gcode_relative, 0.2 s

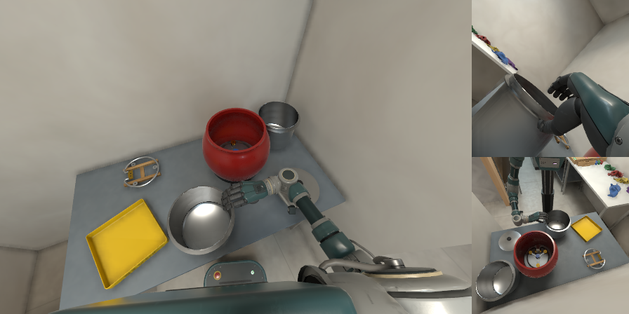R 329 -8 193, -13 76 -63, -25 59 77, 57, tips 15 11 124, 21 83 125, 4 83 125, -12 83 122, -27 85 109. Base. Head -4 56. Camera 123 -9 817, 56 -4 -83, -7 -100 0

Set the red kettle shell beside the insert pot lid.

G91 G1 X8.9 Y-6.6 Z26.3 A-1.6 B0.1 C-2.1 S44.2
M100 (thumb) 0.9 13.9 -1.0
M100 (index) 0.0 -6.8 0.0
M100 (middle) 0.0 -3.1 0.0
M100 (ring) 0.0 -4.1 0.0
M100 (little) -0.1 -4.0 0.0
